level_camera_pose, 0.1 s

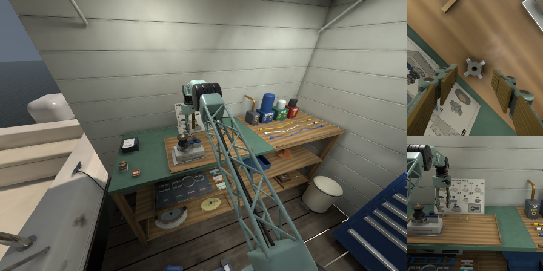R -116 625 1060, 0 100 0, -52 0 -85, 68. Base. Camera 722, 0 55 83, 100 0 0
R471656515500600500448500415068 B500500500

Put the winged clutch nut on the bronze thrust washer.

R471663516500600500446500416068
